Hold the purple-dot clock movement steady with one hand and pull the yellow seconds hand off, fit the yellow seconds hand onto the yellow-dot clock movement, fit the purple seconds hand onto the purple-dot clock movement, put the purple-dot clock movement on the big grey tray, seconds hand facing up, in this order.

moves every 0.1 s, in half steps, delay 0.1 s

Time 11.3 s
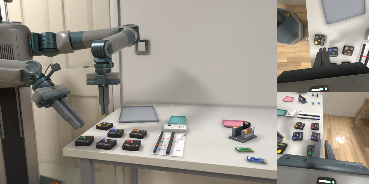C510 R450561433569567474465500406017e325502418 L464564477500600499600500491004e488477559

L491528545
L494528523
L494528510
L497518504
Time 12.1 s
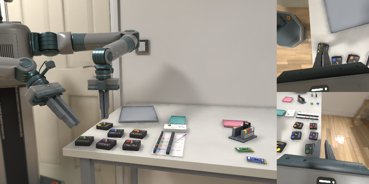C510 R447559430569567474465500406017e322500416 L462571489500600500600500491004e487482567

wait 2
L496502500
L495506498
L495508498
L495508498
L497506499
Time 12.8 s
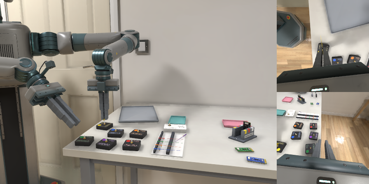C510 R447559430569567474465500406017e322500416 L462572489500600500600500491004e487482566

L498506501
L499506503
L497506504
L496506502
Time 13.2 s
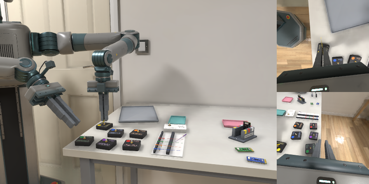C510 R447559430569567474465500406017e322500416 L461573488500600500600500491004e487482566

L498506501
L498508501
L498510501
hold
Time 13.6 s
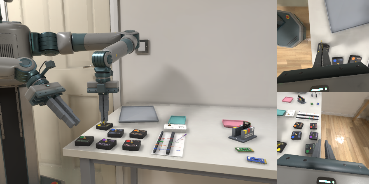C510 R447559430569567474465500406017e322500416 L461574488500600500600500491004e488483566

hold
L498500501
L496498502
L496496502
hold
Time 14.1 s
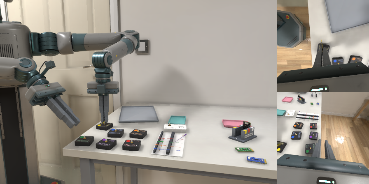C510 R447559430569567474465500406017e322500416 L462575488500600500600500491004e488483566

L496500502
L498502501
L498504501
hold
hold
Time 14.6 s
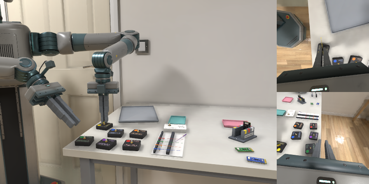C510 R447558430569567474465500406017e322500416 L461575488500600500600500491004e488483566

L498500501
L498498501500500500511
hold
hold
hold
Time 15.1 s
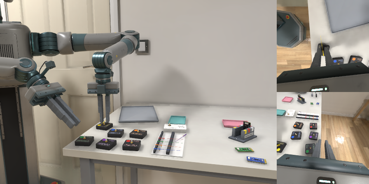C510 R447559430569567474465500406017e322500416 L462575488500600500600500491015e488483566

L498492501
L502480499
L512466496499504498500
L537456488501508497500
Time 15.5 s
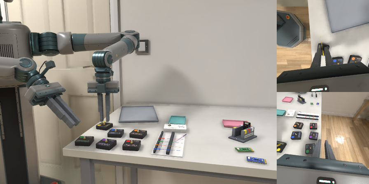C510 R447559430569567474465500406017e322500416 L462573488500600500600500491015e488483566

L563454479501514497503
L592456469501518497500
L612458463498522496505e500482487
L625468459498526496500
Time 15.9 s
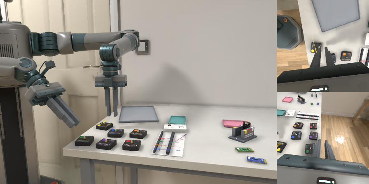C510 R447559430569567474465500406017e322500416 L473566484501600500598499483020e487481567

L633478457498528496500
L636488455500528496500
L639494456499528494503
L638496454499528494500
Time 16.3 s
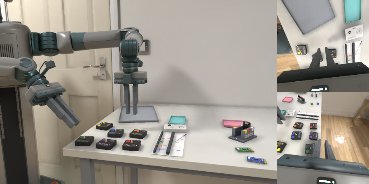C510 R447559430569567474465500406017e322500416 L495563477501600499595498468023e488479562

L638498454497528495500e499492428
L638500454497528495500
L638502454496528493500
L633516457498526492500
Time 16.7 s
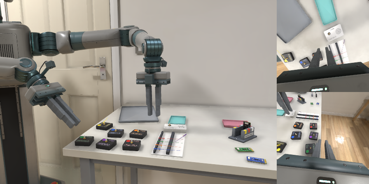C510 R447559430569567474465500406017e322500416 L515563471502600498589497455023e488478552

L625528459498524492500
L610538464499522494500
L591538472497518495500
L568532479497514495500
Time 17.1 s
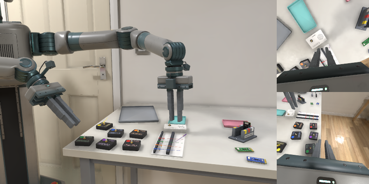C510 R447559430569567474465500406017e322500416 L538568463504600497581495442023e486481536

L546524485498510496500
L525514492
hold
hold
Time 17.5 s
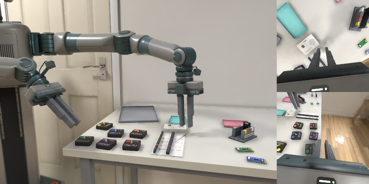C510 R447559430569567474465500406017e322500416 L546572461504600496578494437023e484487524

hold
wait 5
L495496503
hold
hold
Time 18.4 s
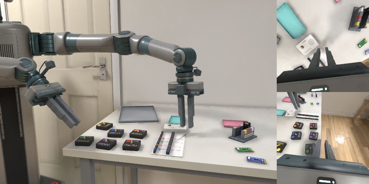C510 R447559430569567474465500406017e322500416 L546572461505600496577493437023e484488524

hold
L495508503499500498485
L495518503
L496524505
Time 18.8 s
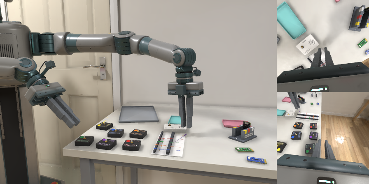C510 R447559430569567474465500406017e322500416 L546573461505600496578493437006e484488524

L496522502
L496520502
L496518500
L496518502
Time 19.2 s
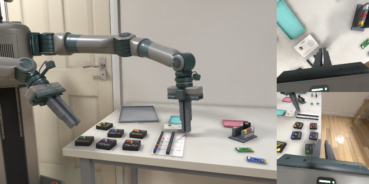C510 R447559430569567474465500406017e322500416 L546577461506600496577493437006e484490524

L496514502e494508479
L496508502e495508478
hold
hold
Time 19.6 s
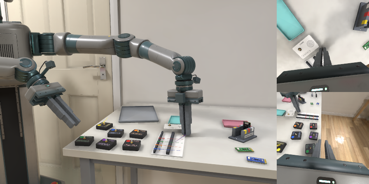C510 R447559430569567474465500406017e322500416 L546580461506600496577493437006e483491523

L496498502
L496498502500498500494
hold
hold
hold
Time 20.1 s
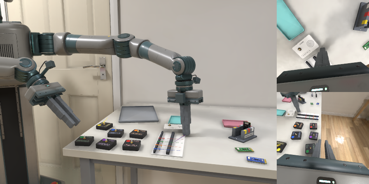C510 R447559430569567474465500406017e322500416 L546580461506600496578493438000e483491522

hold
hold
L506494508
L515492512
L521486514
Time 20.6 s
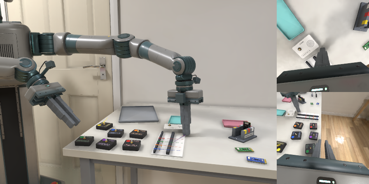C510 R447559430569567474465500406017e322500416 L546580461505600496578493438000e483491522

L518480513499502498500
L510466511
L504456507499506498500
L492458502496514497500
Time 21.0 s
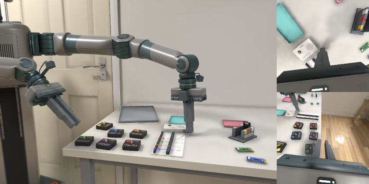C510 R447559430569567474465500406017e322500416 L550578463506600495578493437000e483491521

L485466497494524496500
L478476493489534497500
L475480490487542496500
L472486489485546497500
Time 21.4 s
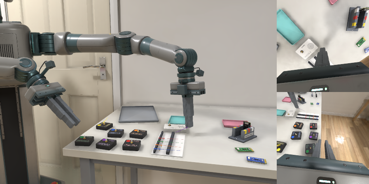C510 R447559430569567474465500406017e322500416 L549572462507599492570490429000e485487527

L469490489485546497500e510496542
L471494488487546496500
L471494488486548494500
L470496486484548495500
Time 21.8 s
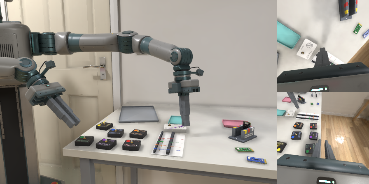C510 R447559430569567474465500406017e322500416 L545571460506598482549482415000e487486536

L471496488485548497500
L469496489485546497500
L472496489485546497500
L471498488484546495500
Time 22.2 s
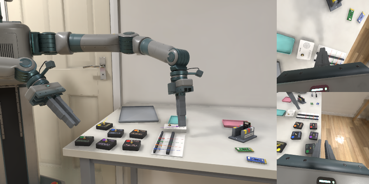C510 R447559430569567474465500406017e322500416 L540571458502596473524474407000e487487542

L471500488484548495500
L472504489487546496500
L474506489487544496500e500512496
L477508489489538497500
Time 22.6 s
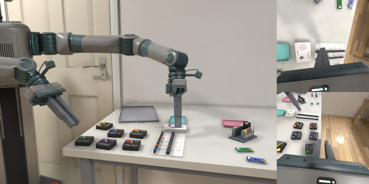C510 R447559430569567474465500406017e322500416 L536572456497594465498465406000e488489546

L480508492489530497500
L485510497493522499500
L488514499
L493516499497506499500
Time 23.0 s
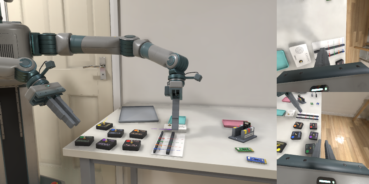C510 R447559430569567474465500406017e322500416 L533574454491592461480460410000e488491546

L495518498
hold
L496506502
hold
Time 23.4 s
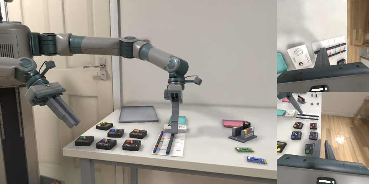C510 R447559430569567474465500406017e322500416 L533577454490591461478459411000e488493545

hold
L496500502500502500510
L496498502502502499508
hold
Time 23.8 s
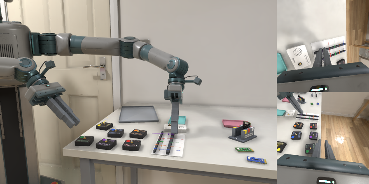C510 R447559430569567474465500406017e322500416 L533576453490591460477459412009e488493545

L499502507502500499500
R498496501
hold
L498498505502500499507
L498490505
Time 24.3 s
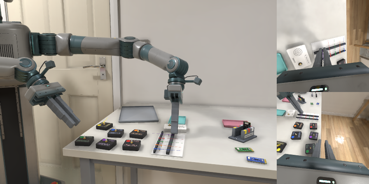C510 R447559430569567474465500406017e322500416 L533577453490591460477459412006e488493545

L497482508506500499500
L492480506514500497500
L484482504522500495500
L477490503530500493500
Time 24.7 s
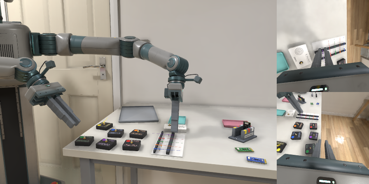C510 R447559430569567474465500406017e322500416 L533575454491592463477462411013e488491545

R496498500 L474492506536500491503
L475492508537500490500
L478492509537500490500
L479492508533500490500
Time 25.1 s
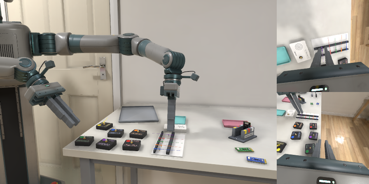C510 R447558430569567474465500406017e322500416 L529574455494598480476479405016e487488538

Re504504503 L481492507528500493500e486484442
L485492505521500494500
L488492504515500495500
hold
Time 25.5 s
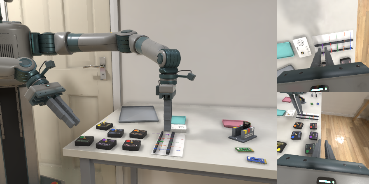C510 R447558430569567474465500406017e322500416 L526573456499600496475496403016e485485530

hold
hold
hold
hold
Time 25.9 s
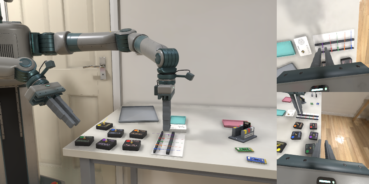C510 R447558430569567474465500406017e322500416 L526573456500600500475500403016e485484528

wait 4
L498498501
hold
hold
hold
L496506502500502500500
L498514501500506500500
L498518501
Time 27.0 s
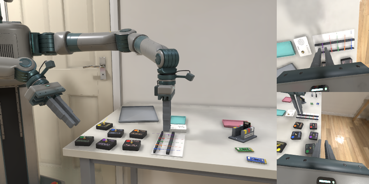C510 R447558430569567474465500406017e322500416 L526574456500600500474500403016e485485528

L498518501500506500500
L496516502
L496514502
L496508502
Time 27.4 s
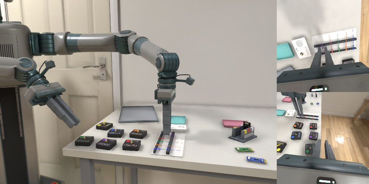C510 R447559430569567474465500406017e322500416 L526577456500600501472501404016e485487527

L498504501
hold
hold
hold
L496496502500500500492
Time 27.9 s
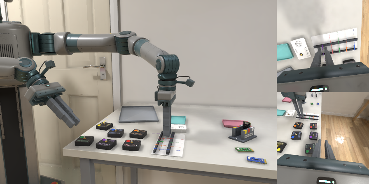C510 R447558430569567474465500406017e322500416 L526578456500600500471500404016e485487527

hold
hold
hold
L496496502500500500495
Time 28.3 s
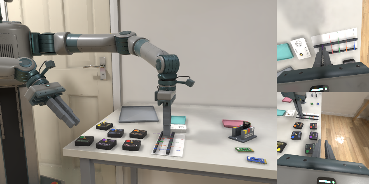C510 R447558430569567474465500406017e322500416 L526578456500600500471500404005e485487527

hold
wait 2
L496480502
L493462499
L478446496
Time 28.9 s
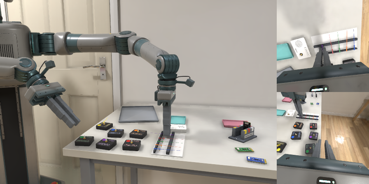C510 R447559430569567474465500406017e322500416 L526578456500600501471501404004e485487527

L459440490
L433436483500502500500e500462509
L409438475
L388452470500504500500
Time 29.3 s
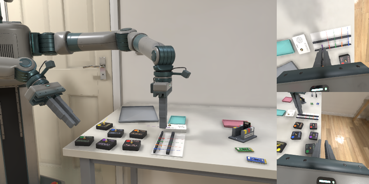C510 R447558430569567474465500406017e322500416 L521569454500600500471500404004e485483530

L374468465501504502500
R498498501 L368484462501506502500
L363492460e491488469
L363498460500506500500e488486459
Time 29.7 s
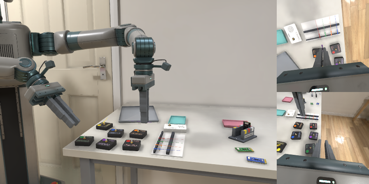C510 R447558430569567474465500406017e322500416 L502563448500600500469500405004e485478530

L364500462e487492457
L374508465499504503500e486496455
L388514470499504503500
L417522477
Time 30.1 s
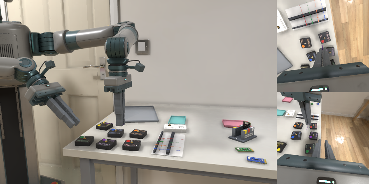C510 R447559430569567474465500406017e322500416 L480564441501600500466500406004e483476524

L440528483
L467530492
L483528497
L493520499
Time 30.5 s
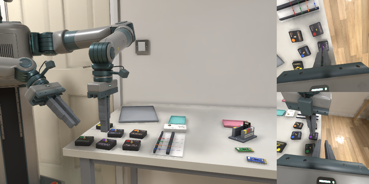C510 R447559430569567474465500406017e322500416 L469568438500600500465500406004e482477519

hold
hold
hold
hold
